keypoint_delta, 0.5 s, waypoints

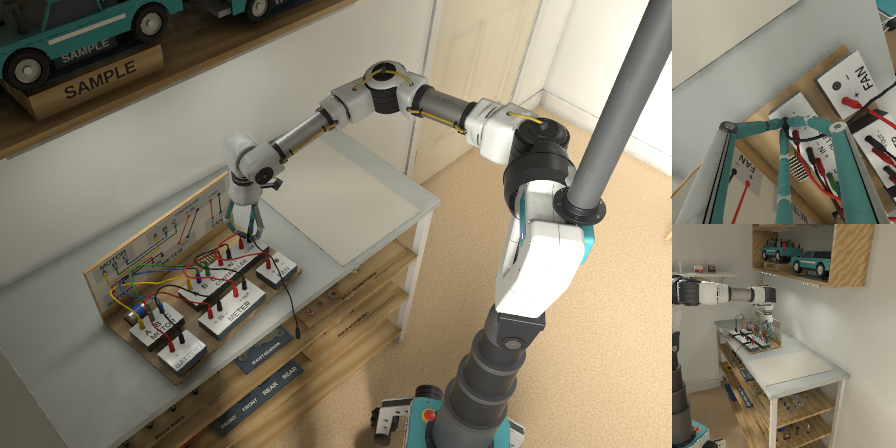R -176 1238 1098, 0 100 0, -28 0 -96, 5, tips 0 -7 199, 10 6 199, -7 5 198. Base. Camera 2107, 3 73 68, 100 -4 0

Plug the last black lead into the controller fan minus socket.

R502517502506499515497499484t500519492i473484488m523486489 B500500500
